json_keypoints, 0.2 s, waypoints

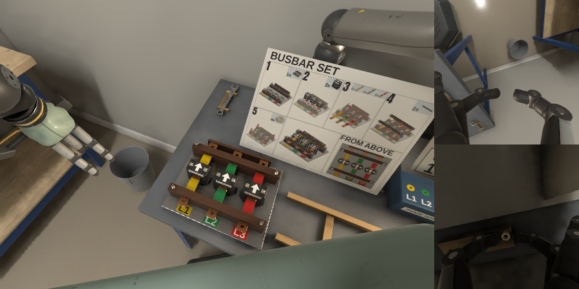R 606 -397 14, 0 1 -100, 66 75 0, 20, tips 0 -20 129, 23 103 129, 0 18 131, -23 103 129. L 477 278 174, 33 4 -94, 72 63 28, 19, tips 0 20 129, 23 -103 129, 0 -18 130, -23 -103 129. Base. Head -9 56. Camera 125 -11 593, 55 -9 -83, -16 -99 0
{"right": {"points": [605.9, -397.5, 133.7, 592.7, -411.7, 13.6, 619.2, -381.9, 13.8], "thumb": [0.0, -19.8, 129.4], "index": [23.0, 102.6, 129.2], "middle": [0.0, 17.9, 130.9], "ring": [-23.0, 102.6, 129.3]}, "left": {"points": [437.5, 273.3, 287.6, 491.3, 290.7, 179.9, 462.8, 265.7, 168.9], "thumb": [0.0, 19.6, 128.6], "index": [23.0, -102.6, 129.0], "middle": [0.0, -17.5, 130.4], "ring": [-23.0, -102.6, 128.9]}, "base": [0.0, 0.0, 0.000], "head": [-0.156, 0.976]}

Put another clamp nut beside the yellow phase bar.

{"right": {"points": [606.0, -397.5, 132.8, 596.0, -408.1, 12.7, 616.2, -385.3, 12.9], "thumb": [0.0, -15.1, 129.4], "index": [23.0, 102.3, 130.0], "middle": [0.0, 13.1, 130.9], "ring": [-23.0, 102.7, 129.2]}, "left": {"points": [437.4, 273.4, 287.7, 491.3, 290.7, 180.0, 462.7, 265.7, 168.9], "thumb": [0.0, 19.4, 128.6], "index": [23.0, -102.4, 129.3], "middle": [0.0, -17.2, 130.4], "ring": [-23.0, -102.4, 129.3]}, "base": [0.0, 0.1, 0.000], "head": [-0.154, 0.976]}
